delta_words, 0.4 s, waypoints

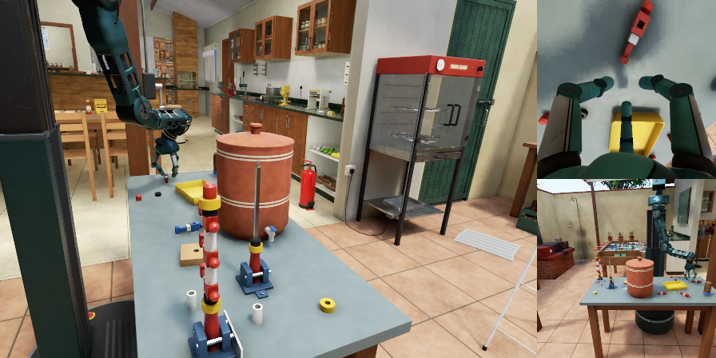R -412 394 1311, 2 99 13, 97 -5 25, 43, tips 0 -30 152, 26 15 152, -26 15 153. Base. Camera 456, 1 30 95, 100 -4 0

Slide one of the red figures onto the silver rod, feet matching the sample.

R left 22 up 2 away 39 tipaway 2 ccw 2 tipleft 4 open 1i500500500m500500500 B500500500
